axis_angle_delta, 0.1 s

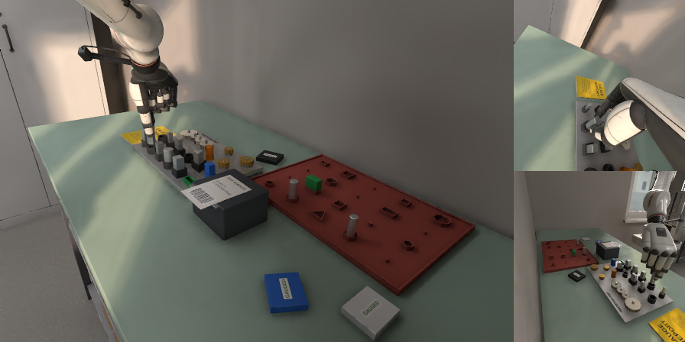R 572 498 91, -1 0 -100, 50 86 0, 6, tips 21 46 176, 23 82 178, 9 65 89, -15 61 80, -31 59 72. Base. Camera 278 -319 394, 57 68 -46, 78 -63 3

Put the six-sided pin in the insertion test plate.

position: 0.1 0.1 -0.7; rotation: 0.23 -0.27 -0.94 1.3; gripper: 0.0; thumb: 0.3 1.5 -0.4; index: 0.2 -1.4 -0.5; middle: 0.0 -0.1 0.0; ring: 0.0 0.0 0.0; little: 0.1 0.0 0.1
base: 0.0 0.0 0.0
